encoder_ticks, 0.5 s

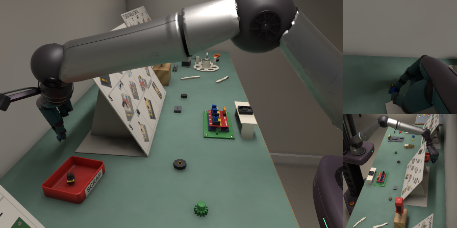R joints -13 53 -5 51 -35 56 55, 764 36 917, -5 -16 -99, 84 -53 4, 2, tips 15 34 124, 16 57 125, 7 45 63, -10 42 56, -22 42 51. Torso joints 580. Base. Camera 350 495 1259, 24 -85 -46, -96 -27 1
1902,2651,1997,2632,1647,2680,2679,2,15,34,124,16,57,125,7,45,63,-10,42,56,-22,42,51,580,0,0,2048

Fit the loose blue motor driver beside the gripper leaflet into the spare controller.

1794,2579,1939,2691,1678,2865,2925,0,17,48,119,18,43,119,7,45,62,-11,42,56,-22,42,51,580,0,0,2048
